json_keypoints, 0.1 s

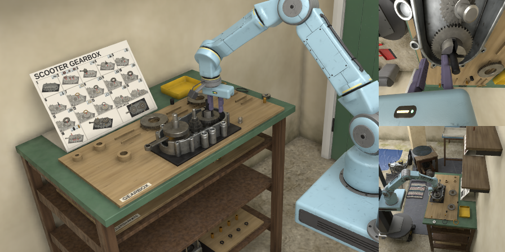R 609 46 112, 0 0 -100, 99 17 0, 27. Camera -304 1112 847, 60 -62 -50, -75 -66 -8
{"arm": {"points": [608.7, 46.4, 232.4, 585.7, 42.4, 112.3, 632.4, 50.3, 112.5]}}

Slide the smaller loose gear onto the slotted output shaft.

{"arm": {"points": [608.2, 46.2, 231.3, 581.4, 41.5, 111.2, 635.8, 50.5, 111.3]}}
